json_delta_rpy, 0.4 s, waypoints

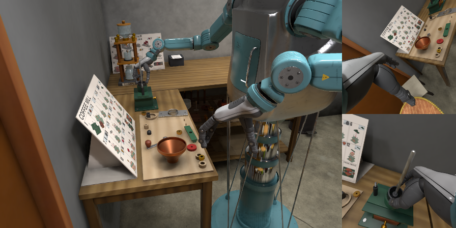R 487 -479 139, 8 42 -91, 98 -17 0, 26, tips 15 17 124, 16 72 125, 6 44 63. L 309 350 241, 0 0 -100, -86 50 0, 96, tips 15 12 123, 21 -106 124, 4 -106 125. Base. Camera 512 821 588, -12 -88 -46, -99 16 -5

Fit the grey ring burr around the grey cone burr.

{"right": {"position": {"x": -0.1, "y": -0.2, "z": -7.8}, "grip": 0.11, "thumb": {"thumb_x": 1.0, "thumb_y": 12.7, "thumb_z": -1.9}, "index": {"index_x": 1.5, "index_y": -12.5, "index_z": -3.1}, "middle": {"middle_x": 0.0, "middle_y": 0.1, "middle_z": 0.0}}, "left": {"position": {"x": 0.0, "y": 0.1, "z": 0.0}}}
